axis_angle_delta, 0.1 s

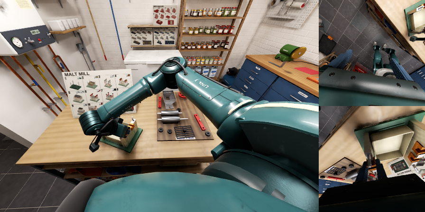R 439 -58 118, 30 -38 -88, 79 62 0, 23. L 298 271 368, 0 0 -100, 0 -100 0, 110. Base. Head -32 43. Camera 100 -44 558, 62 -39 -68, -53 -85 0

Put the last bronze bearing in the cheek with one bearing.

right position: 0.0 0.0 -0.5; gripper: 0.0
left position: 0.0 0.0 0.0
base: 0.0 0.0 0.0
head: 0.2 0.0
